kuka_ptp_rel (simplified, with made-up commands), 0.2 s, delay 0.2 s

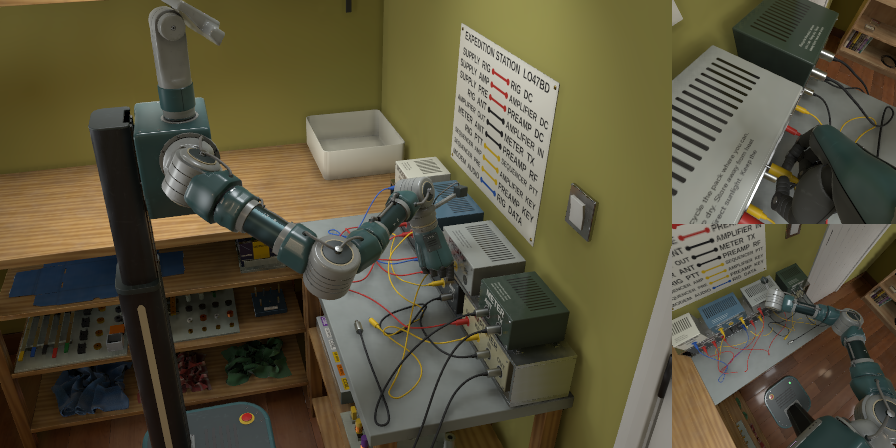R joints 62 42 -66 92 47 -94 141, 618 -194 126, 31 37 -88, 3 -92 -38, 0, tips 18 36 105, 19 57 107, 6 45 63, -10 44 56, -22 42 51. Torso joints 732. Base. Camera 72 -1411 1031, 19 84 -51, 97 -23 -1

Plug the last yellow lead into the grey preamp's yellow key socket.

PTP_REL {A1 0.26, A2 -0.90, A3 0.20, A4 -1.30, A5 -0.21, A6 -0.70, A7 1.14}
